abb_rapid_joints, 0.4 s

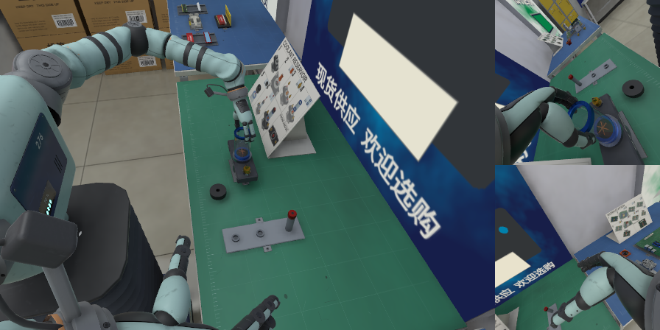R joints -3 93 54 129 -109 90 -89, 363 -304 528, 44 75 -48, 70 -63 -33, 81, tips 13 -10 103, 18 89 104, 3 90 105. L joints 60 70 -65 85 134 -62 -40, 509 281 168, 0 0 -100, -33 94 0, 48, tips 12 -9 104, 20 -71 105, 5 -70 105. Torso joints 313. Base. Camera 352 -412 801, 17 65 -74, 98 -22 3
T_ROB_R: MoveAbsJ [-3.5,92.6,54.3,128.9,-108.5,90.4,-89.3], vmax, fine, tool0;
T_ROB_R: g_MoveTo 80.6;
T_ROB_R: Set_thumb [12.6,-10.3,103.3];
T_ROB_R: Set_index [17.8,89.0,104.3];
T_ROB_R: Set_middle [3.4,89.6,105.3];
T_ROB_L: MoveAbsJ [60.2,70.3,-65.5,85.2,134.2,-61.7,-40.2], vmax, fine, tool0;
T_ROB_L: g_MoveTo 48.1;
T_ROB_L: Set_thumb [12.1,-9.4,104.5];
T_ROB_L: Set_index [19.7,-70.6,105.3];
T_ROB_L: Set_middle [4.9,-69.8,105.2];
Set_torso [312.6];
Set_base [0.0,0.0,0.0];

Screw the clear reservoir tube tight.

T_ROB_R: MoveAbsJ [-3.4,92.6,54.4,129.1,-108.5,90.6,-89.2], vmax, fine, tool0;
T_ROB_L: MoveAbsJ [64.8,57.6,-63.0,63.8,152.7,-100.4,-64.7], vmax, fine, tool0;
T_ROB_L: g_MoveTo 46.9;
T_ROB_L: Set_thumb [12.4,-9.2,104.5];
T_ROB_L: Set_index [18.9,-70.7,105.4];
T_ROB_L: Set_middle [4.9,-69.3,105.4];
Set_base [-0.1,0.1,0.0];
